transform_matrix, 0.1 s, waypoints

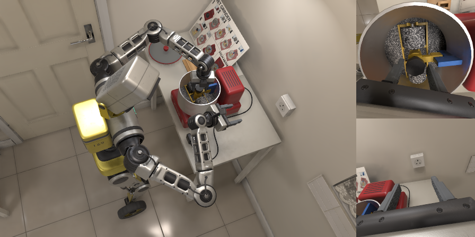R 520 -173 332, 94 3 -34, 3 -100 0, 70. L 482 67 208, 0 -1 -100, 94 -33 0, 52. Base. Camera -37 -620 1491, 24 39 -89, 92 -39 7
right matrix: 0.335 0.030 0.942 0.520 0.006 -1.000 0.030 -0.173 0.942 -0.005 -0.335 0.332; gripper: 0.070
left matrix: 0.328 0.945 0.000 0.482 0.945 -0.328 -0.005 0.067 -0.005 0.002 -1.000 0.208; gripper: 0.052
base: 0.000 0.000 0.000

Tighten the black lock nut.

right matrix: 0.341 0.037 0.939 0.520 0.016 -0.999 0.033 -0.174 0.940 0.004 -0.341 0.332
left matrix: -0.150 0.989 -0.006 0.481 0.989 0.150 -0.003 0.068 -0.002 -0.006 -1.000 0.208
